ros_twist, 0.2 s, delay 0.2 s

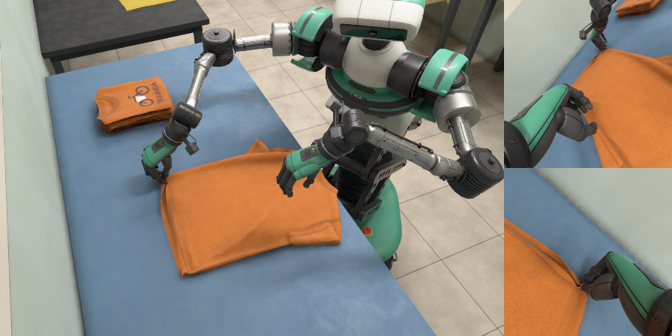R 690 -325 822, 0 -1 -100, 87 -50 0, 0, tips 14 41 125, 21 49 125, 3 48 126, -12 47 122, -28 49 109. L 564 54 952, 0 0 -100, -65 76 -1, 27, tips 15 -26 124, 21 -68 126, 4 -68 125, -13 -68 121, -27 -71 110. Base. Camera 1179 391 1753, -54 -42 -73, -61 79 0

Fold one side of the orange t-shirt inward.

right_twist: {linear: {x: -0.025, y: -0.016, z: 0.000}, angular: {x: 0.00, y: 0.01, z: -0.07}}
right_gripper: {position: 0.000}
right_thumb: {thumb_x: 0.000, thumb_y: 0.000, thumb_z: 0.000}
right_index: {index_x: 0.000, index_y: 0.000, index_z: 0.000}
right_middle: {middle_x: 0.000, middle_y: 0.000, middle_z: 0.000}
right_ring: {ring_x: 0.000, ring_y: 0.000, ring_z: 0.000}
right_little: {little_x: 0.000, little_y: 0.000, little_z: 0.000}
left_twist: {linear: {x: 0.000, y: 0.000, z: 0.000}, angular: {x: 0.00, y: 0.00, z: 0.00}}
left_gripper: {position: 0.027}
left_thumb: {thumb_x: 0.000, thumb_y: 0.000, thumb_z: 0.000}
left_index: {index_x: 0.000, index_y: 0.000, index_z: 0.000}
left_middle: {middle_x: 0.000, middle_y: 0.000, middle_z: 0.000}
left_ring: {ring_x: 0.000, ring_y: 0.000, ring_z: 0.000}
left_little: {little_x: 0.000, little_y: 0.000, little_z: 0.000}
cmd_vel: {linear: {x: -0.003, y: -0.046}, angular: {z: 0.09}}
